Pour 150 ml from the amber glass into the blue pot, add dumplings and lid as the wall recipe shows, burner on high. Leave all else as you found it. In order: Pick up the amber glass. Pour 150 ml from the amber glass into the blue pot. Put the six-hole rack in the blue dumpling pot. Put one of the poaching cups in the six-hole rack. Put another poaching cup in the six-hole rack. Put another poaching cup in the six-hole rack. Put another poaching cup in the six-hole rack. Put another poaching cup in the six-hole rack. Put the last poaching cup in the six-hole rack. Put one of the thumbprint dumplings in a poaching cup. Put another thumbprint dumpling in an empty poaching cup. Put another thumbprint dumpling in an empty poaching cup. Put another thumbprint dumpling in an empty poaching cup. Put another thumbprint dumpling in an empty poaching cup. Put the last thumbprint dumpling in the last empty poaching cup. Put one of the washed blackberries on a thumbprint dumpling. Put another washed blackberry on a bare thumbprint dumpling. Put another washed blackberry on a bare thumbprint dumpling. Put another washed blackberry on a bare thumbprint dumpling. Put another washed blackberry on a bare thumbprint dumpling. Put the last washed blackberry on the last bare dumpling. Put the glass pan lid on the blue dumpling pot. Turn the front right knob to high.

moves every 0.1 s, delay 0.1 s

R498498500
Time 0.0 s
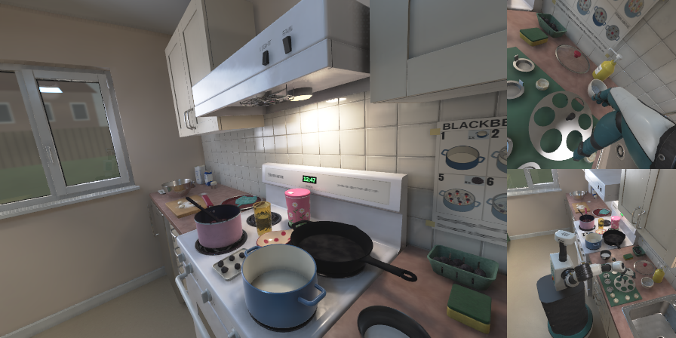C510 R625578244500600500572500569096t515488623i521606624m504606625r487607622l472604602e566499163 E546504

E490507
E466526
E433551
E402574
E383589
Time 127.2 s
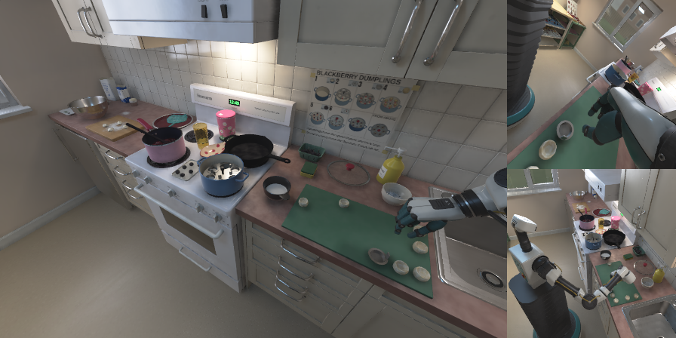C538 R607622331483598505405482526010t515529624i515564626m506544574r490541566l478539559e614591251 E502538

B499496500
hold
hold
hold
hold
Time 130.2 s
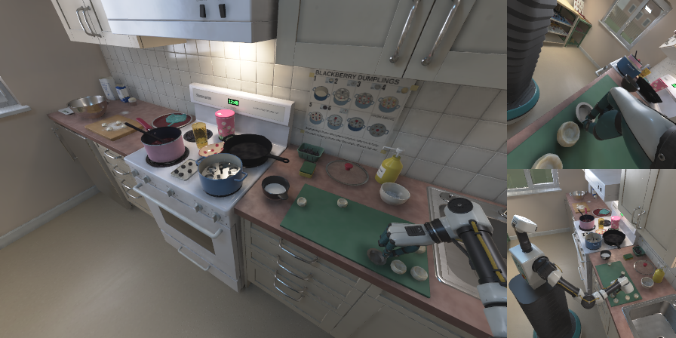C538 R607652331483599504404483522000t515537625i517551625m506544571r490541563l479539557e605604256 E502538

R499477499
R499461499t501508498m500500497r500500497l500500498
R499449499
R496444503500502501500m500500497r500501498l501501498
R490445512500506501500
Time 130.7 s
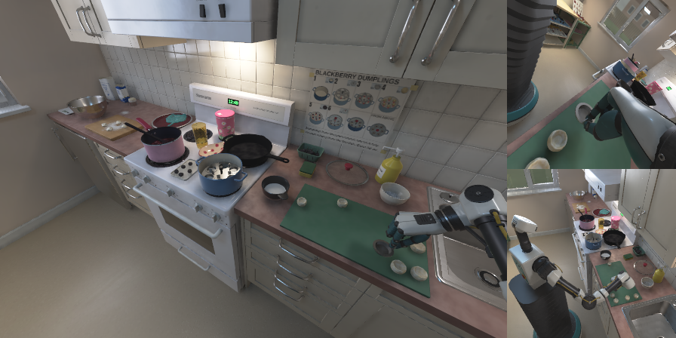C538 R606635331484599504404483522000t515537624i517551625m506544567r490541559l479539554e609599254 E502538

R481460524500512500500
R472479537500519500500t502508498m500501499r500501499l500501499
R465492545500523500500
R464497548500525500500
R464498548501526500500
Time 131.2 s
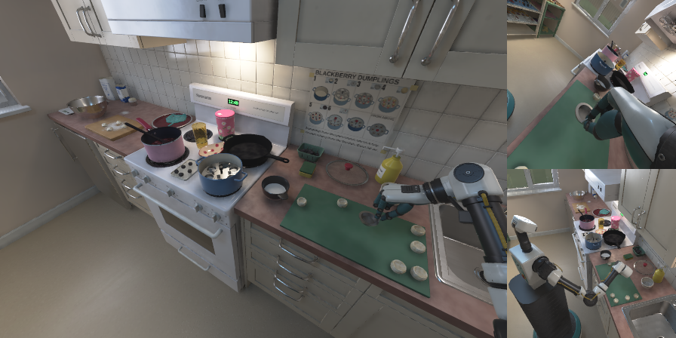C538 R595622348485599508414483549000t515537624i517551625m506545565r490542558l479541552e606599260 E502538

R464499548501526500500
R464499547501526500500
R464499548501526499500
R465499547500526499500
R464499548500526499500
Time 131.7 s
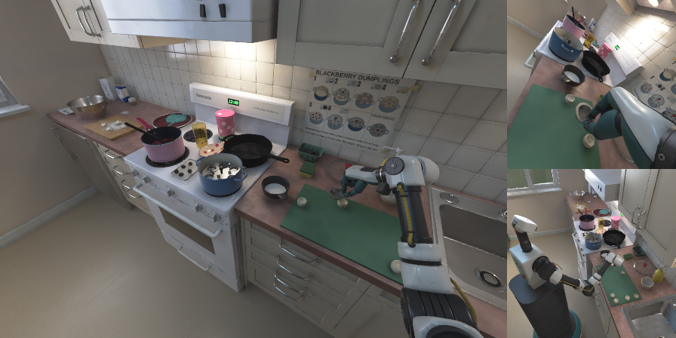C538 R579622371489598514442482579000t515537625i517551625m506545565r490542558l479541552e583611277 E502538

R464499547501526499500
R464499547501525499500
R467499542500522498500
R472499533500518498500
R481499521501512498500
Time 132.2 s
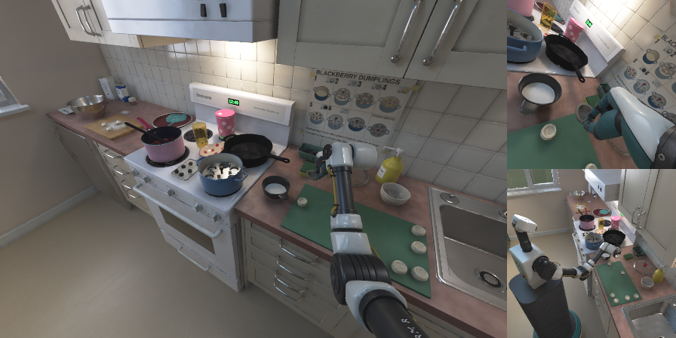C538 R562621395495599516481483597000t515537625i517551625m506545565r490542558l479541552e553607293 E502538

R491499509
hold
hold
hold
hold
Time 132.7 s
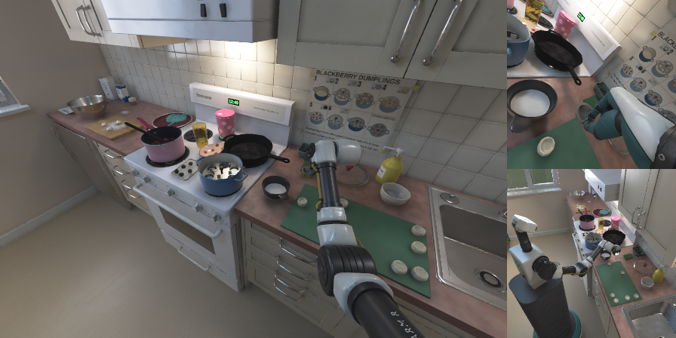C538 R558621401498598517491482598000t515537625i517551625m506545565r490542558l479541552e546604296 E502538

hold
B502503503
B508511510
B516521520
B523532530
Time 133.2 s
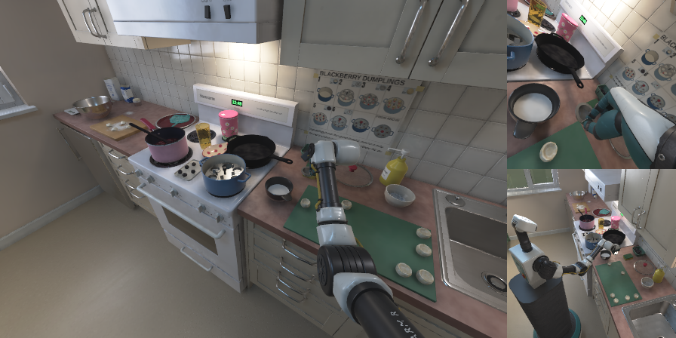C538 R557621402498598518491482598000t515537625i517551625m506545565r490542558l479541552e544604298 E502538

B529541538
B533547543
B535549545
B534548544
B531544541
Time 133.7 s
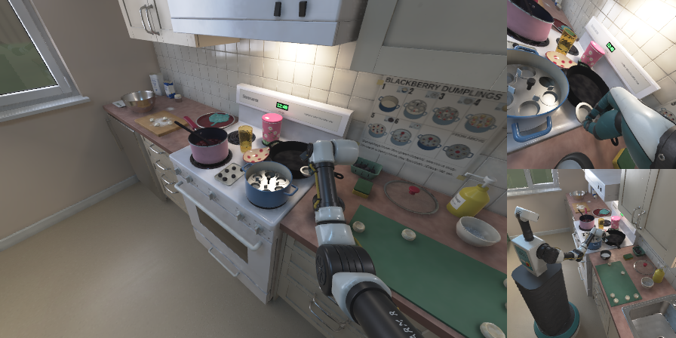C539 R557622401499599517491483598000t515537625i517551625m506545565r490542558l479541552e550604292 E502538

B526537535
B519527526
B512517516
hold
R504498497
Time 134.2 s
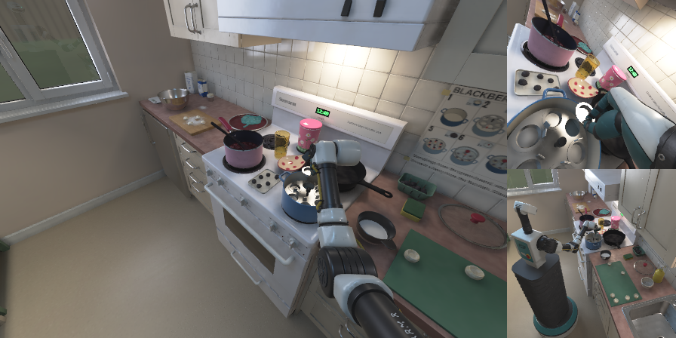C539 R559621400499598517491483598000t515537625i517551625m506545565r490542558l479541552e549605294 E502538

hold
hold
hold
hold
hold
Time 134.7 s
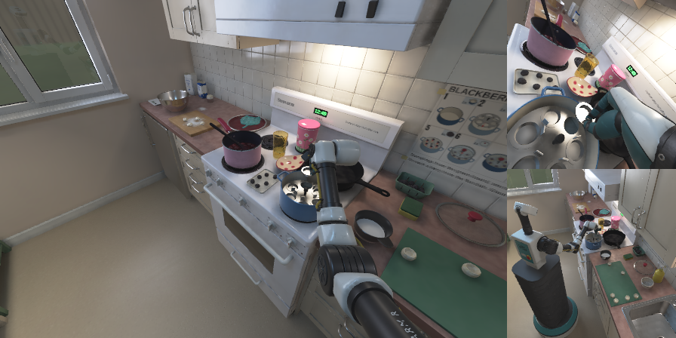C538 R558622401498598517491483598000t515537625i517551625m506545565r490542558l479541552e546604296 E502538

hold
hold
R502508498
R503520498500501500500
R503528498
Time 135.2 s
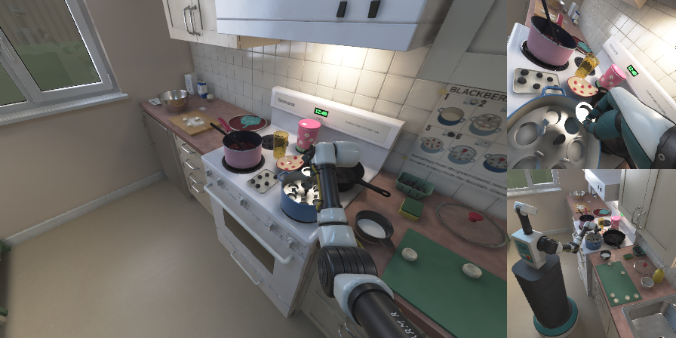C538 R559624401498598517491483598000t515537625i517551625m506545565r490542558l479541552e547605296 E502538

R502529498
R501525499
R500519499
R499515499
R499515498t502507498i501496499
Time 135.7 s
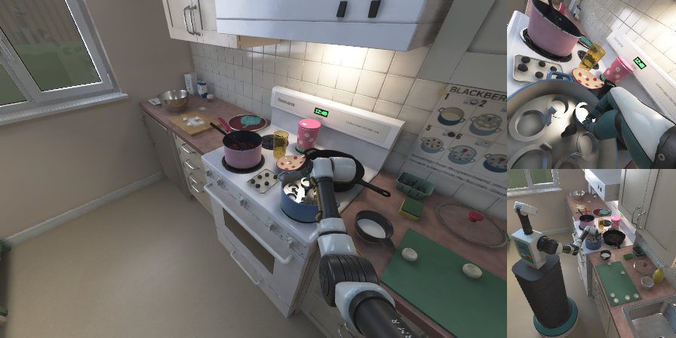C538 R560638401498599517492483598000t515537625i517551625m506545565r490542558l479541552e547608293 E502538

R499508499t500502499i500499499
Rt500499500i500501500
Rt500497500i499503500
Rt500496500i499506501
Rt501493500i498516501m500499504r500500502l500499503
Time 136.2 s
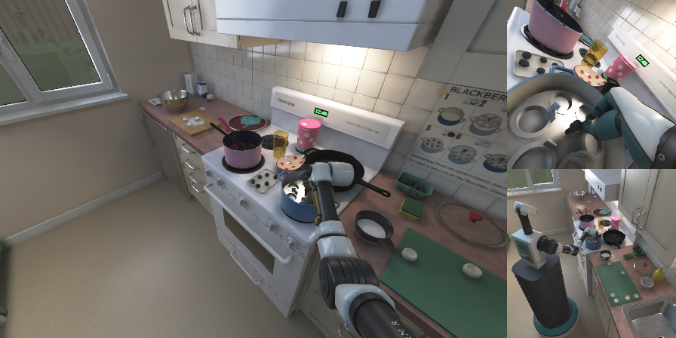C538 R560641401498598517492483598000t515534625i517551625m506545565r490542558l479541552e547609292 E502538

Ri498519500m500500506
Rt500500499i499509499m500500506r500498506
Rt500503500i500500499m500500502l500500502
Ri500495500m500500502r500499505
Rl500500502
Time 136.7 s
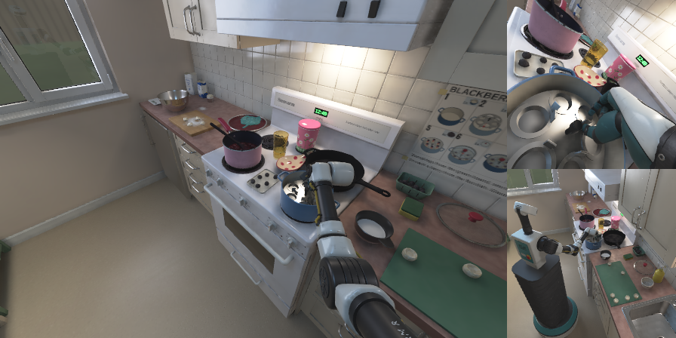C538 R560641401498598517492483598008t515531624i515564626m506544571r490540564l478540556e547609292 E502538

Rm500500502
Rl500500502
Rm500499501
Rm500499501
Rl500499501
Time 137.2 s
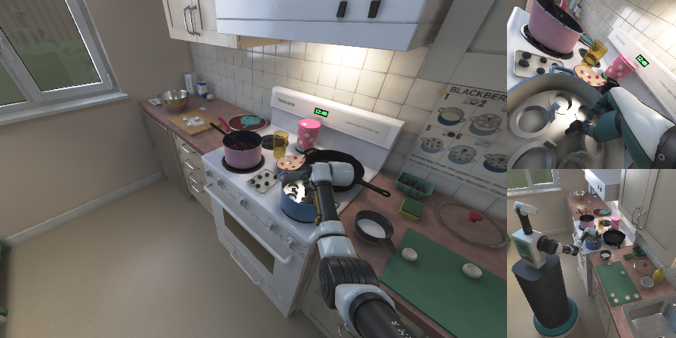C538 R560641401498598517492483598006t515532625i515561626m507544573r490540566l478540558e547609292 E502538

hold
hold
R499484498l501500501
R500469498500501500500
R504456494500504501500
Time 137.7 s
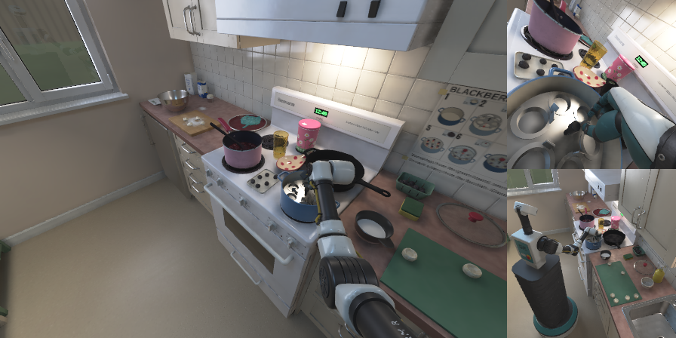C538 R560638401498598517492482598005t515532625i515561626m507543574r490540566l479539559e547609292 E502538

R511454486500507502500t500495500i500505500
R524468474500514503500t500484500i500517500
R536486463500520504500t500481500i500519500
R541497458500523506500
R542498457500524506500
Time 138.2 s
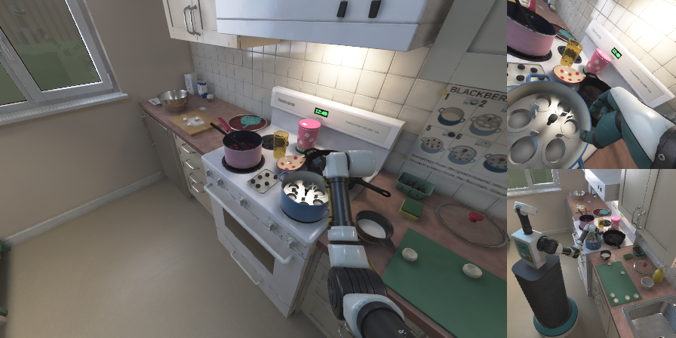C538 R572623389497598519516482597030t515516625i515578626m507543574r490540566l479539560e552613288 E502538

R541499457500525506500
R541500457500526506500
R540500458500526506500
R541499457499526506500
R542499457499525506500
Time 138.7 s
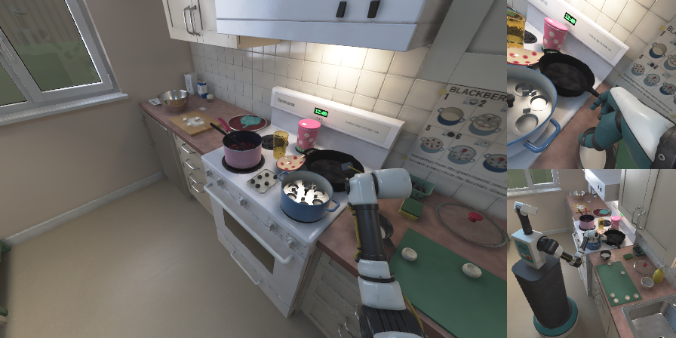C538 R591623370495598521555485582035t515512625i515581626m507543574r490540566l479539560e565622273 E502538

R542499458500525506500
R541499458500525506500
R541498458500525506500
R541498458500525506500
R539498459500523505500
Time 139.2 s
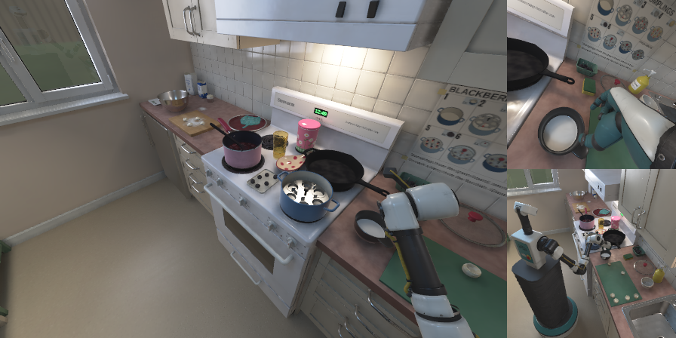C538 R615623346494597524589494546035t515512625i515581626m507543574r490540566l479539560e587621256 E502538

R532498466500519504500
R524498474500514504500
R512498486499508502500
R503498496499503501500
hold
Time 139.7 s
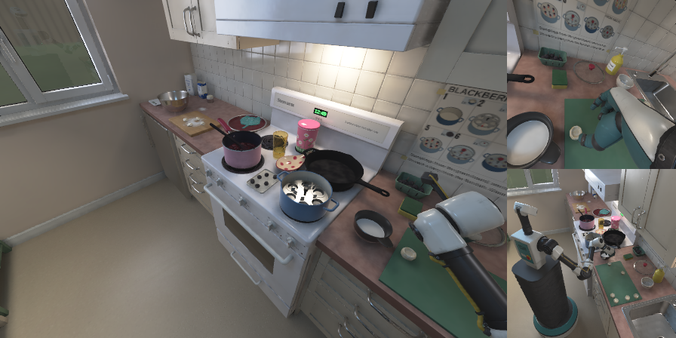C538 R628623333495597526598500521035t515512625i515581626m507543574r490540566l479539560e607607240 E502538

hold
hold
hold
hold
R499499500
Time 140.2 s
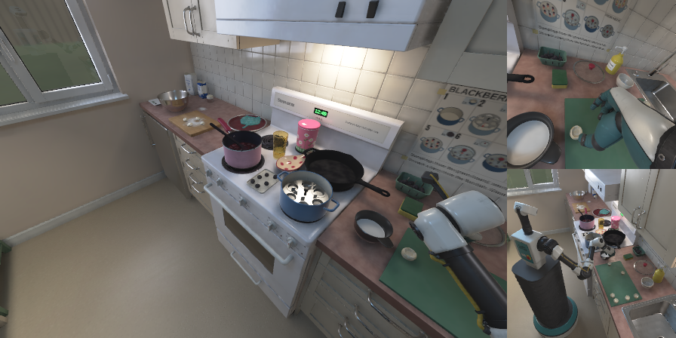C538 R628623333494597525598500521035t515512625i515581626m507543574r490540566l479539560e608607240 E502538

R499499501
hold
hold
hold
R500512500
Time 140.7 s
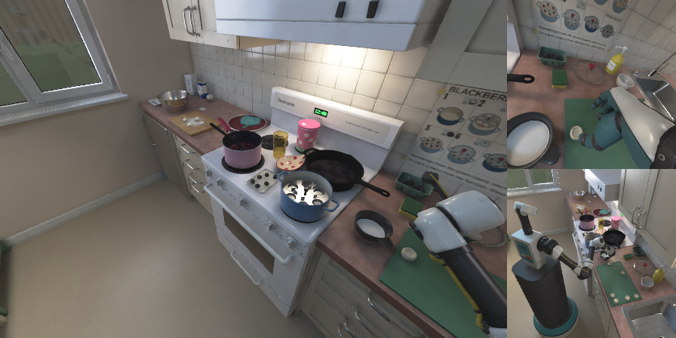C538 R628623333494597525598500521035t515512625i515581626m507543574r490540566l479539560e607607240 E502538

R501528500
R501543500
R500550501501500499500
R500549500
R499542500
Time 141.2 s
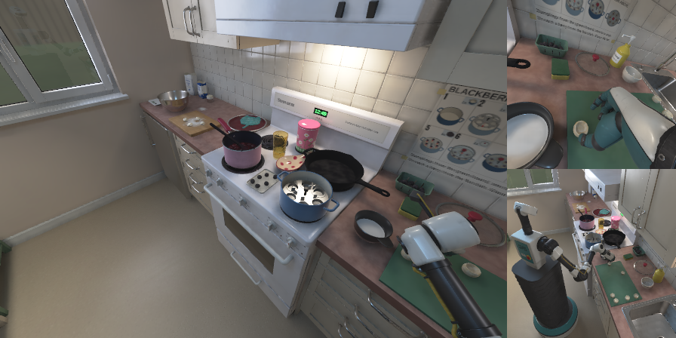C538 R629642333495597526598500521035t515512625i515581626m507543574r490540566l479539560e600615238 E502538

R499532500
R499523500
R499511500
hold
R499499500
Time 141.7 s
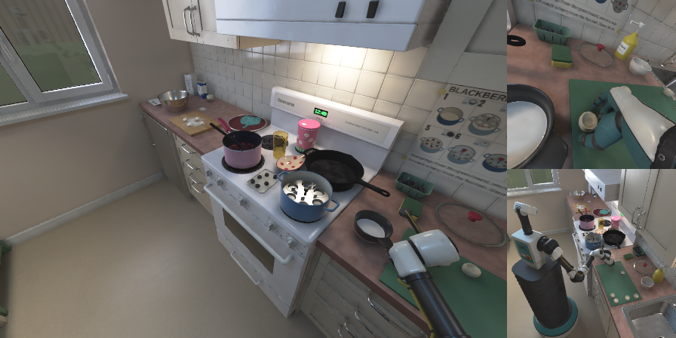C538 R629655333495596526598499521035t515512625i515581626m507543574r490540566l479539560e593621236 E502538

Rt500508500i500494500
Rt500513500i500488500
Rt500508500i500489500
Rt500506499i500495499r500500499l500500499
Rt500506498i500495498m500500497r500500497l500500497
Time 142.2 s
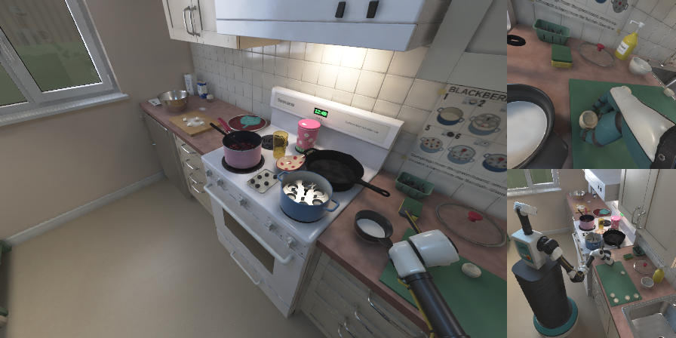C538 R629655334495596526598499521022t515521625i515572626m507543574r490540566l479539560e593622236 E502538

Rt500509498i500494498
Rt500507499i501494499m500500497r500500497l500500497
Rm500500497r500500497l500500498
Rm500500497l500500498
Rm500500497r499501498l500501498
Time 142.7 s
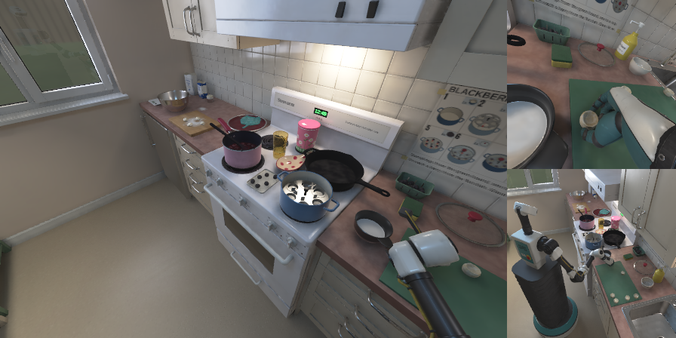C538 R629655334495596526598499521019t515523624i515571625m507544569r491540561l479540556e593622236 E502538

hold
hold
R499483500
R499467500
R499451500
